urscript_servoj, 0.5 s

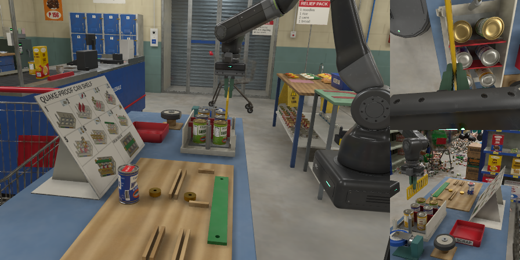R joints 25 32 84 0 64 -114, 476 -263 207, 0 0 -100, 100 -2 0, 5. Torso joints 503. Base. Camera 487 913 419, 9 -95 -29, -99 -11 4
servoj([0.4335, 0.5590, 1.4666, 0.0055, 1.1151, -1.9865])
rq_move(243)
set_torso([0.503])
set_base([0.000, 0.000, 0.0000])

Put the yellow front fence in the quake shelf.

servoj([0.6088, 0.6812, 1.4373, 0.0022, 1.0226, -2.1693])
rq_move(255)
